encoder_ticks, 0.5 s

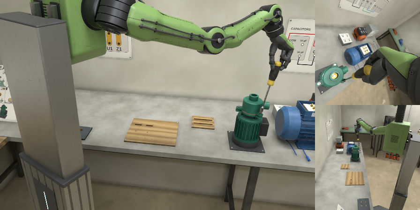R joints 63 30 45 -85 6, 641 -514 392, -24 -6 -97, 81 -56 -17, 23, tips 14 26 124, 24 65 126, 7 64 125, -10 43 56. Torso joints 924. Base. Camera -530 -760 767, 72 52 -46, 60 -80 2
2764,2395,2554,1086,2111,23,14,26,124,24,65,126,7,64,125,-10,43,56,924,0,0,2048

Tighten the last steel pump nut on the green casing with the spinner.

2767,2408,2540,1068,2341,8,17,44,119,22,53,122,7,58,123,-10,43,56,923,0,0,2048
